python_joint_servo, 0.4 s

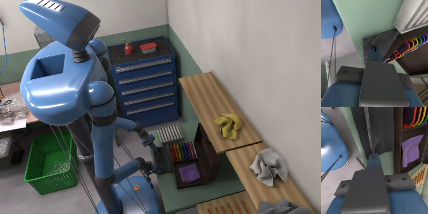R joints -44 -26 85 -30 -35 -22, 288 -100 30, 52 12 -84, 85 -8 52, 2. L joints -4 -23 80 50 -36 45, 309 98 28, 43 -48 -77, 85 -8 52, 2. Torso joints 841. Base. Camera 201 -1064 1463, 12 75 -66, 97 -24 -9
right.servo_j([-0.775, -0.454, 1.488, -0.519, -0.604, -0.383])
right.gripper.move(0.002)
left.servo_j([-0.076, -0.406, 1.388, 0.864, -0.626, 0.794])
left.gripper.move(0.002)
torso.move(0.841)
base.move(0.000, 0.000, 0.000)

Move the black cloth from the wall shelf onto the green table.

right.servo_j([-0.783, -0.455, 1.479, -0.540, -0.592, -0.360])
right.gripper.move(0.000)
left.servo_j([-0.069, -0.411, 1.385, 0.887, -0.621, 0.764])
left.gripper.move(0.001)
